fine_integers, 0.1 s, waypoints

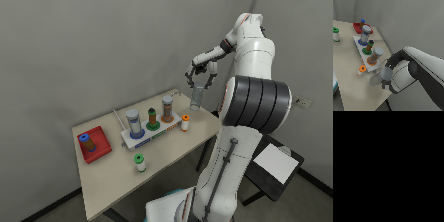R 539 -199 268, -2 1 -100, 58 82 0, 52, tips 22 30 176, 34 102 178, 8 103 178, -15 61 79, -31 60 72. Camera 22 132 609, 72 -21 -67, -28 -96 0
53937,-19899,26818,-9429,-29721,-80,5155,2161,2973,17646,3385,10223,17795,830,10292,17805,-1473,6093,7943,-3130,5993,7208

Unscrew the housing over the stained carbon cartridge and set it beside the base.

57363,-22454,17318,-12022,-28934,106,3706,2427,6896,16522,3191,8189,17300,848,8276,17174,-1426,6071,7985,-3063,5985,7209
